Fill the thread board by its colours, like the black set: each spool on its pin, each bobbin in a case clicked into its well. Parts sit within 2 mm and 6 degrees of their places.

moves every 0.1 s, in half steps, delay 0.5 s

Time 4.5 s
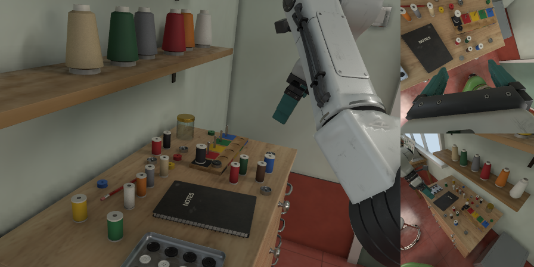C521 R550547416488586550555464576094e559547322

hold
hold
hold
R503514525496500505460
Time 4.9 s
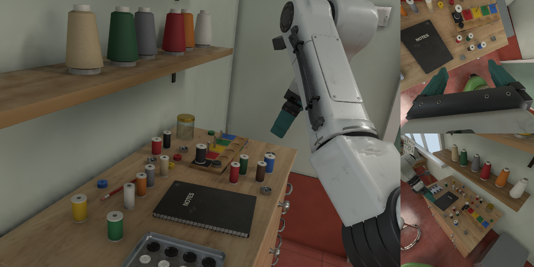C521 R550553416488586550555464575094e559554322

R507530552494500510460
R511544575490502515460
R513550581487502516460
R513554585487500516461
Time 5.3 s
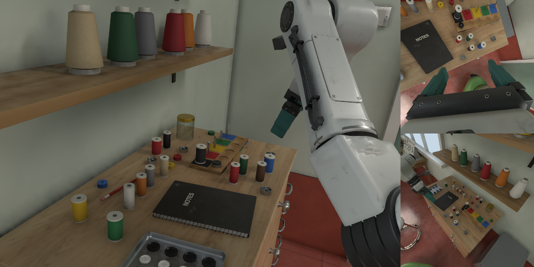C521 R550553416488586550555464576094e558554322

R511556584489500517500
R510560582488500519500
R510564577488500519500
R510566573489500517500
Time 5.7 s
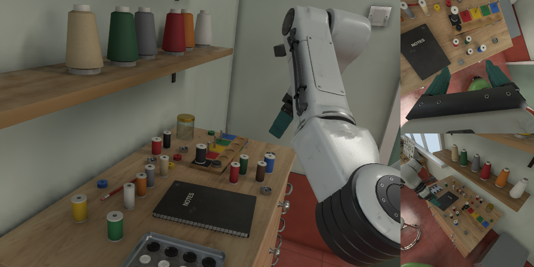C521 R552560427481587545558473577078e553552329

R510564566490500515500
R509556558493500512500
R507544546494500509500
R505526526
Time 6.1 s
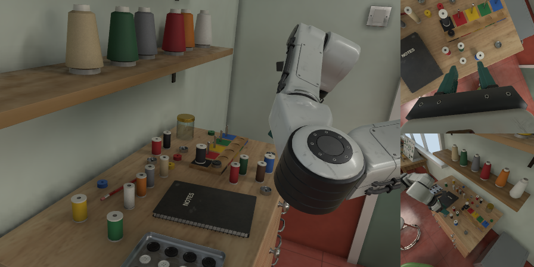C521 R554573445470588537560488579043e543548348

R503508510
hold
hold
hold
